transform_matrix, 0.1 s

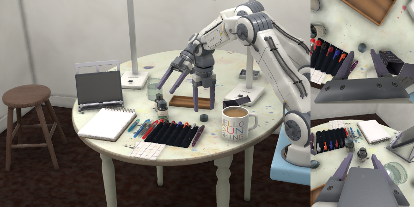R 848 -211 83, 35 74 -57, 91 -42 0, 60. L 670 -139 56, 0 0 -100, -79 -61 0, 52. Camera 239 1453 873, 33 -84 -43, -94 -34 -5
right matrix: 0.241 0.906 0.347 0.848 0.518 -0.422 0.744 -0.211 0.821 0.001 -0.571 0.083; gripper: 0.060
left matrix: 0.612 -0.791 0.003 0.670 -0.791 -0.612 0.002 -0.139 0.000 -0.003 -1.000 0.056; gripper: 0.052

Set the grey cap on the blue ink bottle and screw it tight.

right matrix: 0.242 0.905 0.349 0.850 0.517 -0.424 0.743 -0.210 0.821 0.001 -0.571 0.080
left matrix: 0.611 -0.792 0.003 0.670 -0.792 -0.611 0.002 -0.139 0.000 -0.003 -1.000 0.054
